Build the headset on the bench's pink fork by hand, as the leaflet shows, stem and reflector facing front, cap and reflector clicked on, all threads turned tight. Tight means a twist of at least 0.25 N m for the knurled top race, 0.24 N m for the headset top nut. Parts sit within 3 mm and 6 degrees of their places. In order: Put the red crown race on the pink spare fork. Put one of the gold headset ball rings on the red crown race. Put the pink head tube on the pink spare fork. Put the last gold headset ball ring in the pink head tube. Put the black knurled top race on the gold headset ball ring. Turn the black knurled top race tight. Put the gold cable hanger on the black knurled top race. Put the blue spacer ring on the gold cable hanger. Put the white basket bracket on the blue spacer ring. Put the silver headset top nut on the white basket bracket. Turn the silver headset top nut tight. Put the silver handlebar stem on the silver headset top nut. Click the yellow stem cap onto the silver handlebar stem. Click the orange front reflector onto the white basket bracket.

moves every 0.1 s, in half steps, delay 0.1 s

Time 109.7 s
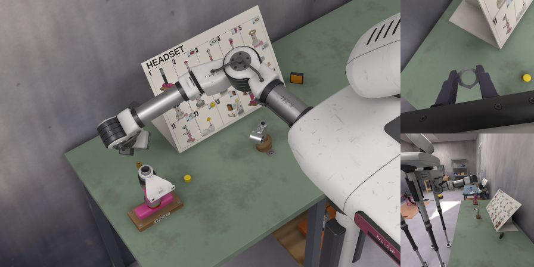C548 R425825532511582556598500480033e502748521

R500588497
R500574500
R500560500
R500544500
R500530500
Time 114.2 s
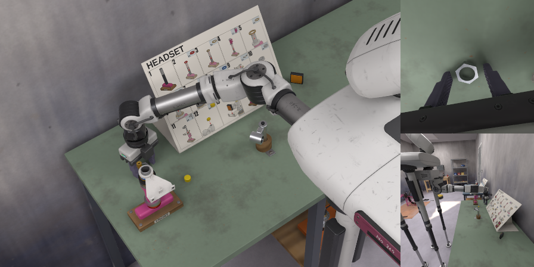C548 R425849529500600500566500575056e512769529

R500500500500500500460
R500500500500500500464
hold
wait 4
R500472500
R500442500500496500500
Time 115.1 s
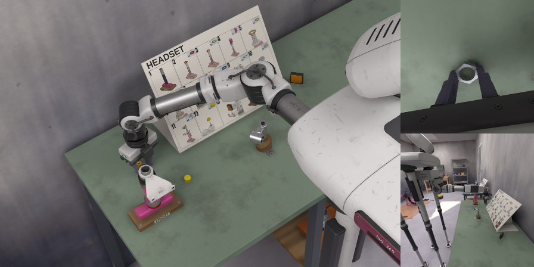C548 R425849529500600500566500575033e512769529

R503408491500474500500
R504388481500446500500
R506392473501420499500
R509410467500404497500
R507428466499398499500
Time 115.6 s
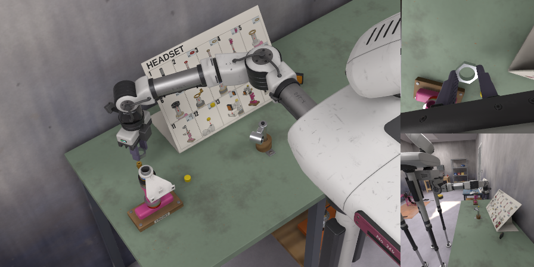C548 R426826525500600501534499594033e515756531

R507440466500396500500
R509448464500396500500
R509452464499396499500
R509458464499394499500
R507462466500394500500
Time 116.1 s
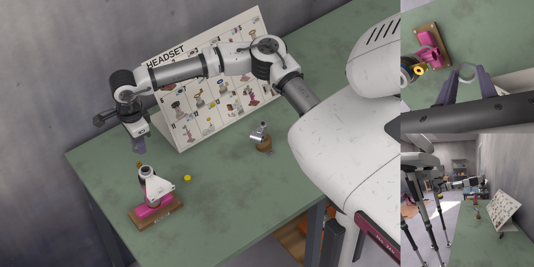C548 R428810517500600501449500586033e517749531

R507466466500396500500
R510468466500396500500
R509470464500394500500
R509472464499394499500e496504499
R509476464499396499500e491504497
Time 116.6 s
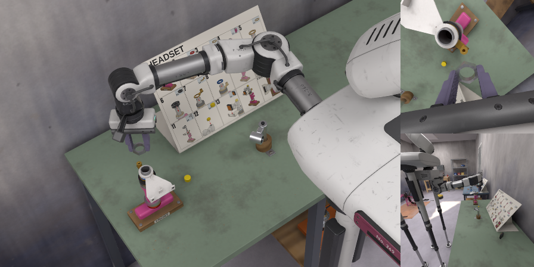C548 R431800506500600500400500494033e517747531

R509480464501396499500e496506499
R507482466500396500500e496506499
R507488466500396500500
R509496467500396500500
R509504467500404500500
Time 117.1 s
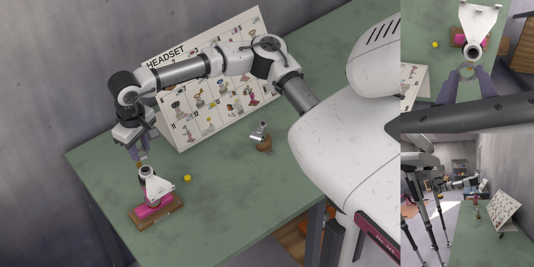C548 R434794497500600500450500413033e516748530

R506518476500430500500
R504528484500456500500
R501520493500478500500
hold
R500500500
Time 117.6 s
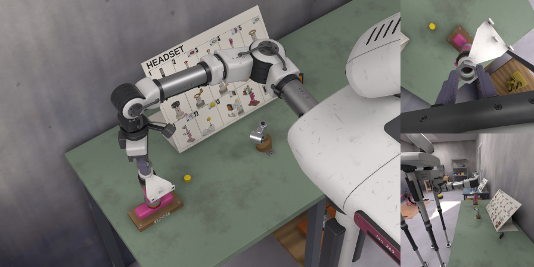C548 R435798491500600500506500400033e515752530

hold
hold
R499504501
R499506501
R497510500
R499512499
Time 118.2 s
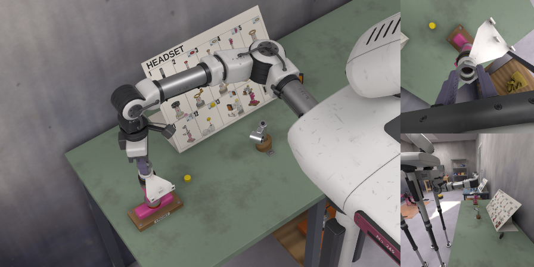C548 R435799491500600500506500400033e515752530

R500514500
R500514500
R500514500
R500514500
hold
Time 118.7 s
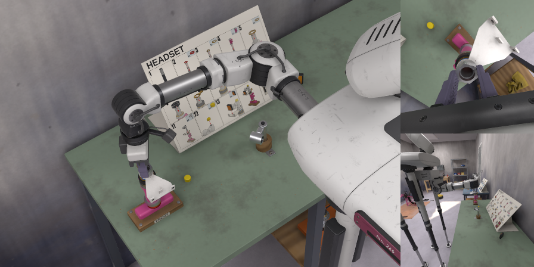C548 R435803491500600500506500400033e515754531

R500504500
hold
hold
R500504500501546499500
R500504500500592500500
R501504501500610500500
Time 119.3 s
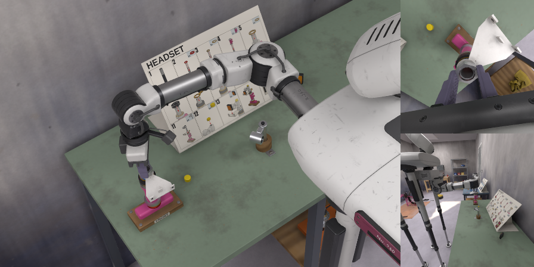C548 R435804491500600501492501400033e515754530

R501504501500612500500
R501504501500612500500
R501504501499612499500
R501504501500614500500
R501504501500614500500
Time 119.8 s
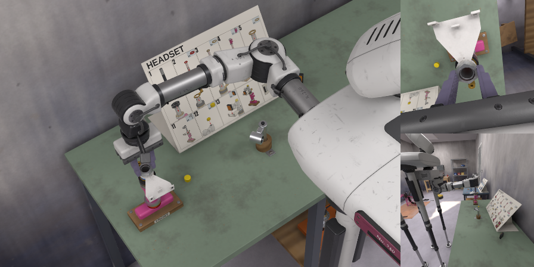C548 R435804492501600500410501456033e515751530

R500504500500614500500
R500504500500612500500
R500504500500612500500e503494500
R500504500500614500500
R500504500500614500500
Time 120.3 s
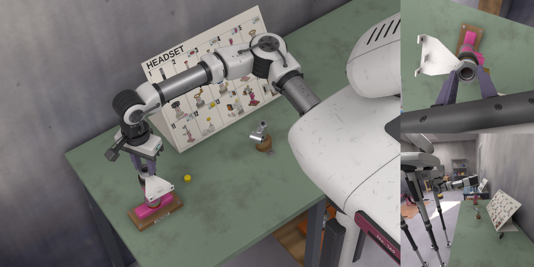C548 R435804492501600500412501547033e516747530

R500504500500612500500
R500504500500612500500
R500504500500614500500
R500504500500614500500
R500504500500612500500
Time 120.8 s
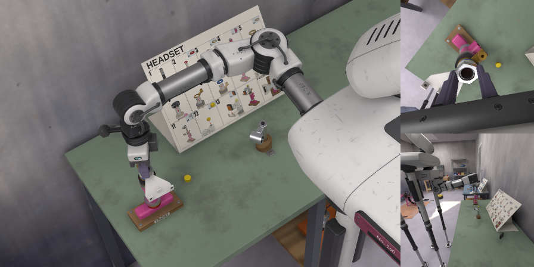C548 R436804491501600500508500600033e516742529

R500504500500612500500
R500504500500614500500
R500504500500614500500
R500504500500612500500
R499504501500612500500e500490497
